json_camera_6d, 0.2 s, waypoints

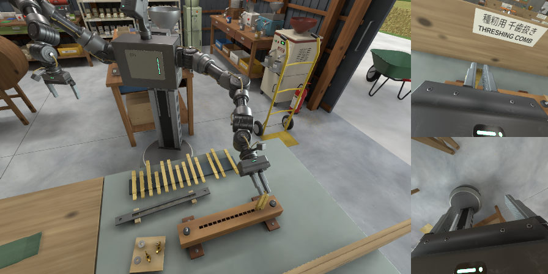R -709 -212 946, -3 74 67, -100 -8 5, 110. L 207 190 653, 29 84 -47, -95 20 -23, 15. Base. Camera 769, 3 -74 -67
{"right": {"position": [-0.709, -0.212, 0.946], "rotation": [-0.093, 0.670, -0.737, -0.995, -0.081, 0.052], "gripper": 0.110}, "left": {"position": [0.207, 0.190, 0.653], "rotation": [0.102, -0.511, -0.853, -0.953, 0.196, -0.232], "gripper": 0.015}, "base": [0.000, 0.000, 0.000]}

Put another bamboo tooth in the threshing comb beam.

{"right": {"position": [-0.709, -0.212, 0.946], "rotation": [-0.093, 0.670, -0.737, -0.995, -0.081, 0.052], "gripper": 0.110}, "left": {"position": [0.207, 0.194, 0.657], "rotation": [0.103, -0.512, -0.853, -0.953, 0.195, -0.233], "gripper": 0.000}, "base": [0.000, 0.000, 0.000]}
